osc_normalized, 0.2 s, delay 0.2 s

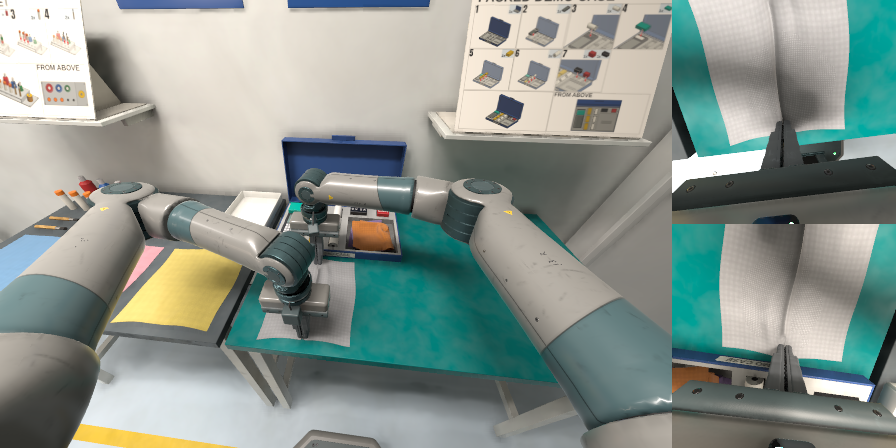R 598 114 13, -1 0 -100, -1 100 0, 2. L 376 112 13, 0 -1 -100, 2 -100 1, 2. Base. Head 6 40. Camera 140 10 554, 76 8 -65, 11 -99 0

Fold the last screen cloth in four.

[-0.002, 0.001, 0.055, 0.000, 0.000, 0.000, 1.00, -0.003, -0.003, 0.055, 0.000, 0.000, 0.000, 1.00, 0.000, 0.000, 0.000, 0.000, 0.000]
